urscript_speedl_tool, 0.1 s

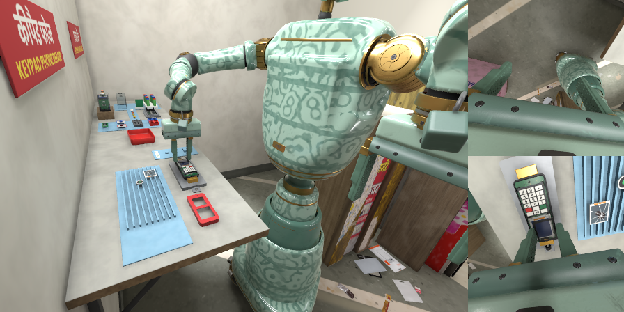R -145 320 637, -1 100 0, -88 -1 -47, 33. L 229 176 220, 0 100 0, -51 0 86, 110. Base. Camera 373, 3 43 90, 100 -8 0

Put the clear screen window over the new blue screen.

speedl(in_tool([0.004, -0.008, 0.006, 0.00, 0.00, 0.00]), a=5) # right
rq_move(182) # right
speedl(in_tool([0.000, 0.000, 0.000, 0.00, 0.00, 0.00]), a=5) # left
rq_move(0) # left
set_base([0.000, 0.000, 0.00])
